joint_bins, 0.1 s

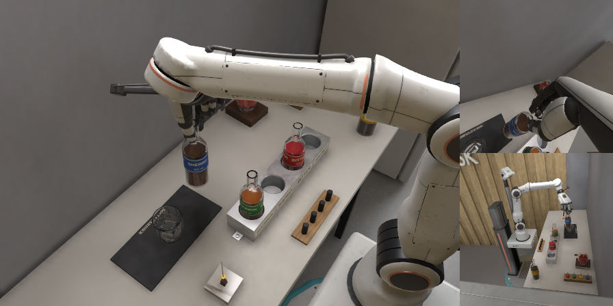R joints -21 -1 95 -65 94 55, 570 60 318, 0 1 -100, 54 -84 -1, 16, tips 21 48 177, 34 85 178, 9 86 178, -14 60 80, -31 59 72. Torso joints 409. Base. Camera 118 483 916, 42 -52 -74, -79 -61 -3

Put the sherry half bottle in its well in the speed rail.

135 122 135 127 129 129 3 128 128 128 128 128 128 128 128 128 128 128 128 128 128 128 128 128 128 128
